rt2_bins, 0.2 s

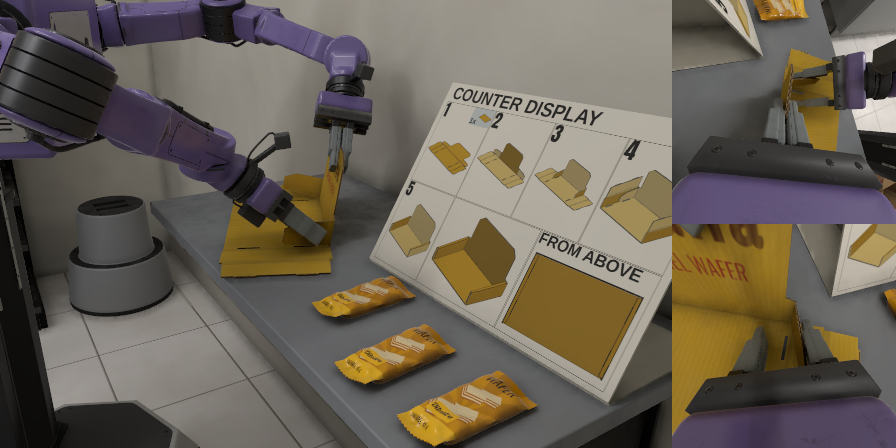R 508 -160 28, 74 11 -67, 29 -95 16, 50. L 562 -92 123, -14 -63 -76, -98 1 18, 7. Base. Camera 462 -1072 386, 9 93 -35, 100 -10 0

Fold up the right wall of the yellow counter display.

0 126 136 128 136 130 104 126 128 128 128 128 128 128 255 128 128 128
